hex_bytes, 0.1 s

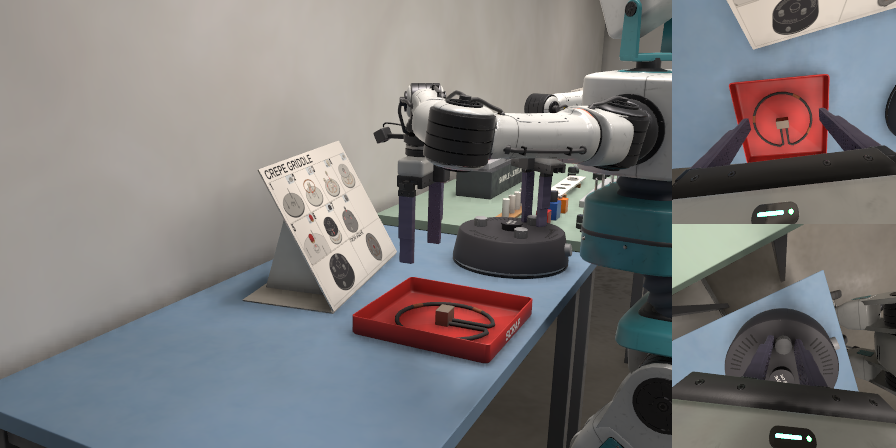R 463 410 1650, 0 100 0, 47 0 -88, 39. L 154 364 1261, 0 100 0, 45 0 89, 128. Base. Camera 502, 0 25 97, 100 0 0

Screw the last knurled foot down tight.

800800800800801524B2C800800800800800800000800800800
